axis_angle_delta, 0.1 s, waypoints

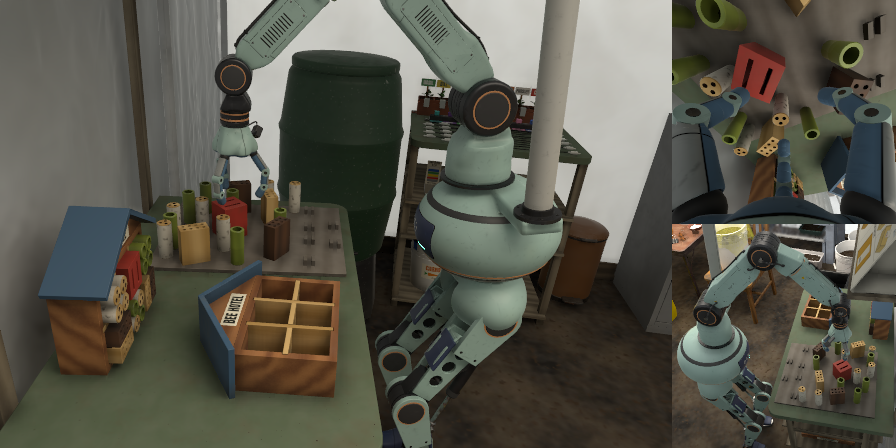R 504 15 138, 0 0 -100, -52 85 0, 85, tips 0 -51 147, 44 25 146, -44 25 146. Base. Camera 407 1110 581, -11 -90 -43, -99 9 7

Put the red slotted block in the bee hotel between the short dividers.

position: 1.4 -3.7 -1.1; rotation: 0.00 0.00 1.00 3.5; thumb: 0.0 0.1 -0.1; index: 0.0 0.1 0.0; middle: 0.1 0.0 0.0
base: 0.0 0.0 0.0
